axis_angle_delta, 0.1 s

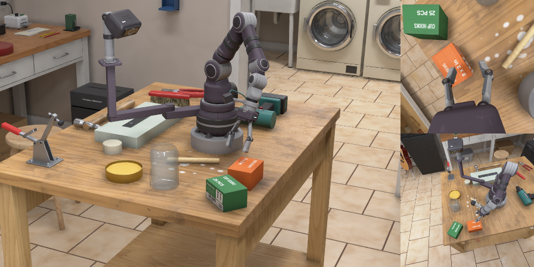R 253 -36 937, 18 -38 -91, -90 -43 0, 49. Camera 1873 -749 1629, -88 32 -35, 34 94 1

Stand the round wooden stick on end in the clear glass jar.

position: -5.0 -1.0 0.0; rotation: -0.06 0.01 -1.00 22.6; gripper: 4.1
